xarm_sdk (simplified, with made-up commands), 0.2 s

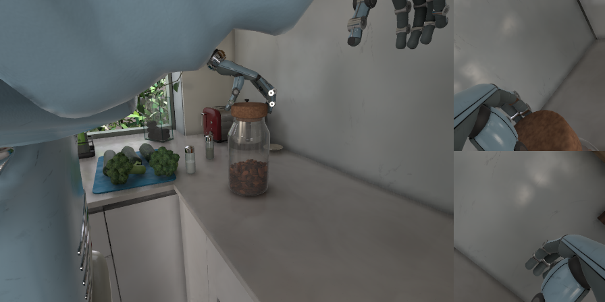R 546 -51 426, 0 0 -100, 100 0 0, 108, tips 16 23 126, 25 155 127, 7 155 127, -11 156 122, -28 156 103. L 555 331 272, -3 -3 -100, -91 42 2, 108, tips 16 -15 124, 26 -141 131, 7 -141 129, -11 -136 125, -28 -156 103. Camera 134 -313 380, 44 85 -31, 89 -46 -1
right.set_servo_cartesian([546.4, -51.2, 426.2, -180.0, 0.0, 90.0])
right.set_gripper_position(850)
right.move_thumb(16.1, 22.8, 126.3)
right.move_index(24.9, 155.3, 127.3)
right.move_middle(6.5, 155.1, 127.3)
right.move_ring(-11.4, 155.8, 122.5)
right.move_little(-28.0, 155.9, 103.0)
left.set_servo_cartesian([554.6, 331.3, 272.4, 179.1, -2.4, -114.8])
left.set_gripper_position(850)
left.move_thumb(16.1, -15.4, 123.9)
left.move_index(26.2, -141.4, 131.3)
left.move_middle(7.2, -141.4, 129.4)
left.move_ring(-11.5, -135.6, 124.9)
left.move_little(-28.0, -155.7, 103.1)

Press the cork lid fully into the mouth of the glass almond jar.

right.set_servo_cartesian([547.4, -50.2, 426.5, -179.9, 0.0, 90.1])
left.set_servo_cartesian([553.8, 331.4, 272.5, 179.0, -2.7, -114.9])
left.set_gripper_position(741)
left.move_thumb(16.1, -22.9, 126.4)
left.move_index(25.5, -133.5, 132.9)
left.move_middle(7.6, -134.3, 130.1)
left.move_ring(-11.3, -134.6, 125.4)
